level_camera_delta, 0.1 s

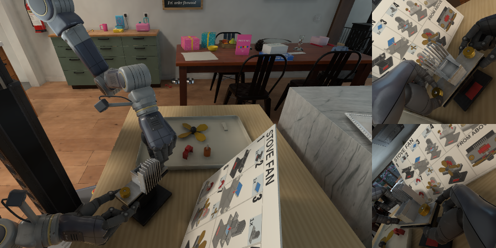R -151 413 284, 57 18 80, 82 1 -58, 29, tips 14 17 124, 14 78 125, 6 45 63, -10 43 56, -22 41 51. L -83 383 380, 0 100 0, -58 0 82, 8, tips 16 -30 124, 16 -64 125, 7 -44 66, -10 -41 58, -21 -40 53. Base. Camera 497, 0 56 83, 100 1 0

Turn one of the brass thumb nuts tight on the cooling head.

R500500500500500500485t503534490i505465490m500500500r500500500l501499500 L500500500500500500492t500498499i500502499r500500499l500500500
